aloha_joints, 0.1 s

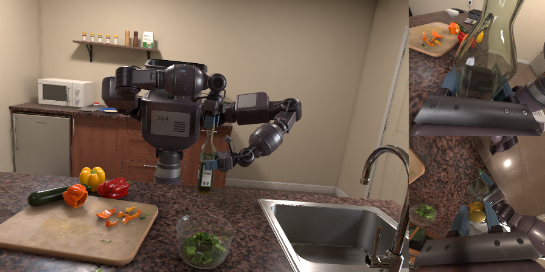R joints 123 20 -71 87 -68 93 -149, 464 186 303, -1 -1 -100, -90 44 0, 32. L joints 93 91 -111 130 31 34 -143, 460 182 138, 11 -98 -16, -99 -11 2, 62. Torso joints 212. Camera 1602 85 514, -97 6 -22, 4 99 10
[1.614, 1.593, -1.945, 2.277, 0.549, 0.587, -2.495, 0.66, 2.153, 0.344, -1.244, 1.520, -1.195, 1.628, -2.594, 0.34, 0.212]

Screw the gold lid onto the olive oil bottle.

[1.613, 1.594, -1.944, 2.278, 0.550, 0.590, -2.499, 0.55, 2.149, 0.348, -1.245, 1.531, -1.208, 1.614, -2.590, 0.00, 0.212]
